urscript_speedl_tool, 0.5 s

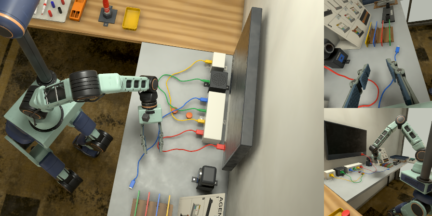R 5 1604 461, 8 65 -75, -99 0 -11, 51. Base. Camera 1721, 3 93 37, 100 -3 0

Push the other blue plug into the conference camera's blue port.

speedl(in_tool([0.076, 0.116, 0.122, -0.51, -0.01, 0.45]), a=5)
rq_move(151)
set_base([0.000, 0.000, 0.000])
